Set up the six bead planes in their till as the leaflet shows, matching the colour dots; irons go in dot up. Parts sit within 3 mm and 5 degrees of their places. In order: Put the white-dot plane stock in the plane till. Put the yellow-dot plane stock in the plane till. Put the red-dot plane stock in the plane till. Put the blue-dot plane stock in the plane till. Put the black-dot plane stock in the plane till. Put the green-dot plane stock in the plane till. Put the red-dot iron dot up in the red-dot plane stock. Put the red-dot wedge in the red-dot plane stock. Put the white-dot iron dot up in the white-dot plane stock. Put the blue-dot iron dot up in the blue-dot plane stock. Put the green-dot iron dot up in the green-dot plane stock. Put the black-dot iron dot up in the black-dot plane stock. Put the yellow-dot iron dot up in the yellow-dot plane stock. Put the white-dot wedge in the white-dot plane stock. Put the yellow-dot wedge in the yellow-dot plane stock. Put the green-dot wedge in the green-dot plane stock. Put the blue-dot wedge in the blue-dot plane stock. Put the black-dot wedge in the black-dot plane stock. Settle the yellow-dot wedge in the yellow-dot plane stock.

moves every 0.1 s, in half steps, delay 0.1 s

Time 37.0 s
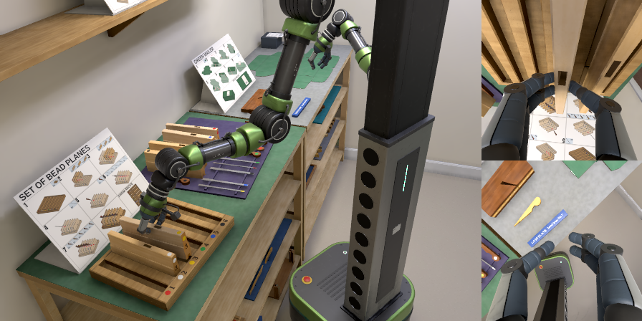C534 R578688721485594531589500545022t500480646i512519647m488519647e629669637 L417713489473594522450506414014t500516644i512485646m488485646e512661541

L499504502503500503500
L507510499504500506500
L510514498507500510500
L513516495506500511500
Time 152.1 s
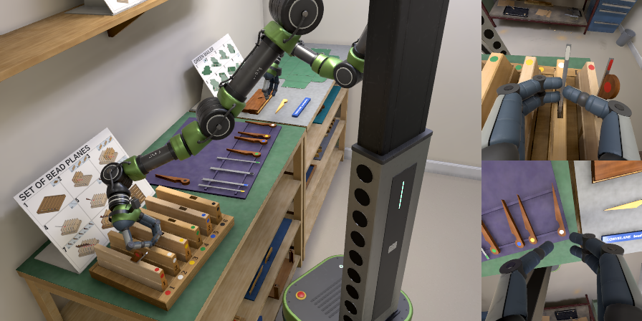C534 R518700677490599506549500587024t500479645i512520646m488520646e595662632 L423712468567560457449495414000t500510627i512493630m488493630e472644526

hold
Lt500496498i500504497m500504497
Lt500499499i500502499m500502499
Lt500501500i500499500m500499500
Lt500502500i500498500m500498500
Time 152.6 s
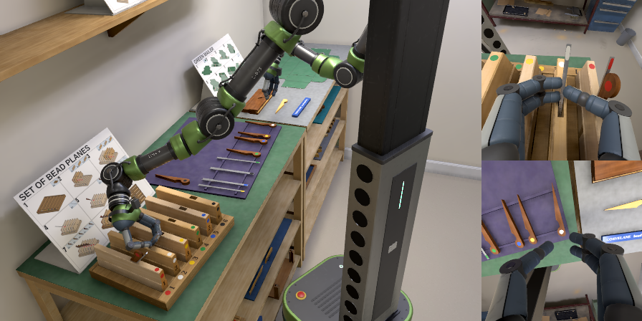C534 R518700677490599506549500587024t500479645i512520646m488520646e595662632 L423712468567561457449495414002t500511628i512493630m488492631e472645526

Lt500503500i500496500m500496500
hold
hold
Lt500500501i500497500m500497500
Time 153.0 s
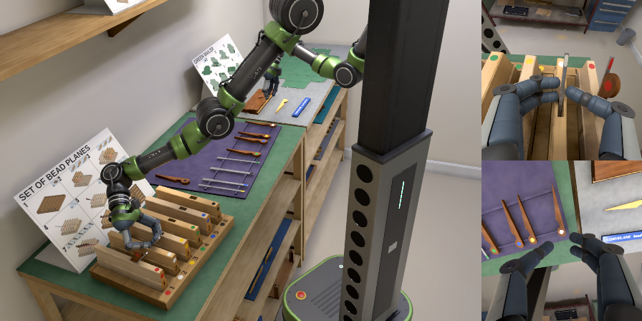C534 R518700677490599506549500587024t500479645i512520646m488520646e595662632 L423712468567561457449495414008t500514628i512489630m488489631e472645526

Lt500500501m500498500
hold
Lt500501501
hold
L502492501
L490468507
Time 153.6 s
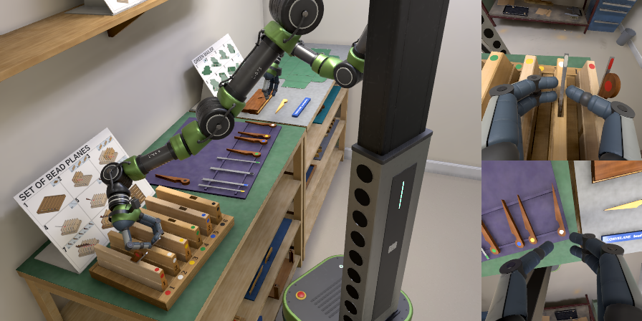C534 R518700677490599506549500587024t500479645i512520646m488520646e595662632 L423712468567561457449495414010t500514629i512487631m488487631e472645526

L478440514
L472426518
L476432516
L485456509
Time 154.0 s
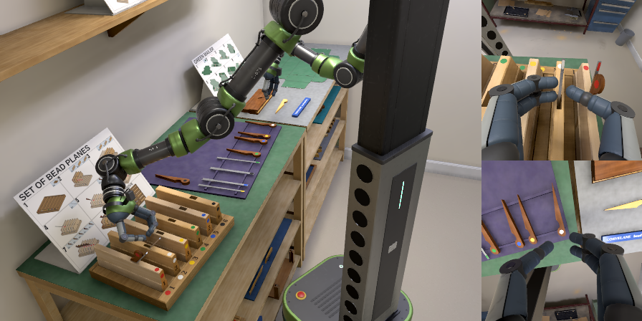C534 R518700677490599506549500587024t500479645i512520646m488520646e595662632 L419703471567561457449495414011t500515629i512487631m488487631e471645528

hold
hold
hold
hold
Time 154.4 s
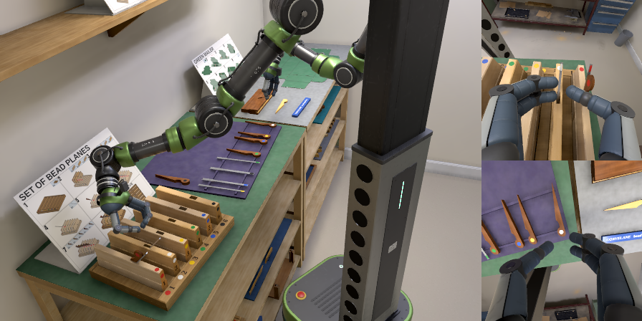C534 R518700677490599506549500587024t500479645i512520646m488520646e595662632 L417699471567561457449495414011t500515629i512487631m488487631e471644528

hold
hold
L506496501
hold
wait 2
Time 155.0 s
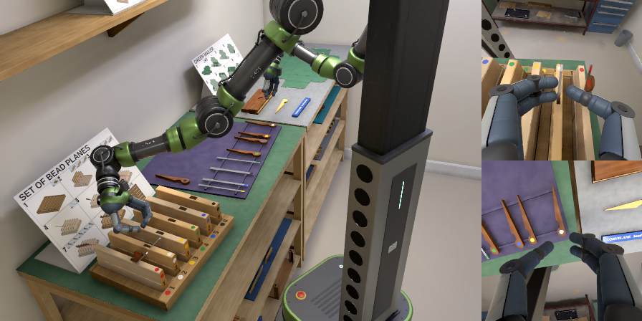C534 R518700677490599506549500587024t500479645i512520646m488520646e595662632 L417699471567561457449495414011t500515629i512487631m488487631e471644528

hold
B502497500
B507488500
B514474500
B520462501
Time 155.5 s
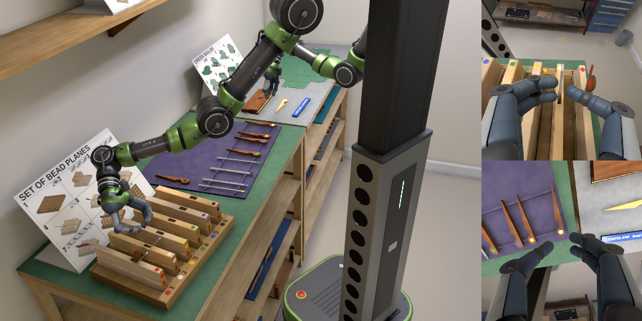C534 R519700678490599506549499587024t500479645i512520646m488520646e596662634 L418699472567561457449495414011t500515629i512487631m488487631e472645530

L510490513 B525453501
B528449500
B528449500
B526454500
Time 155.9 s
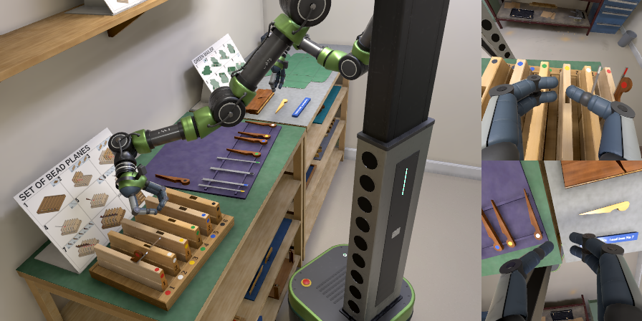C534 R530700702489599506549500587024t500479645i512520646m488520646e608662659 L429698496567561457449494414011t500515629i512487631m488487631e484645555

B521462501
B515473500
B507487500
hold
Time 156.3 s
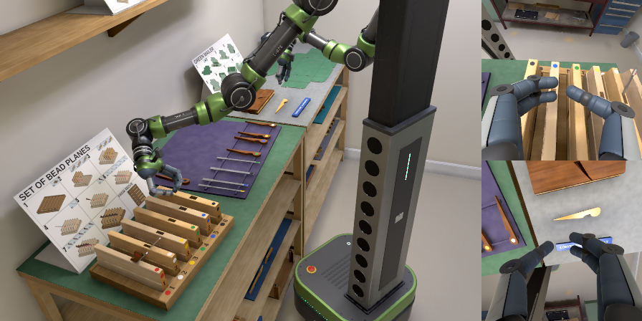C534 R537700717489599506549500587024t500479645i512520646m488520646e614662671 L436698511567560457449494414011t500515629i512487631m488487631e489644567

hold
hold
hold
hold
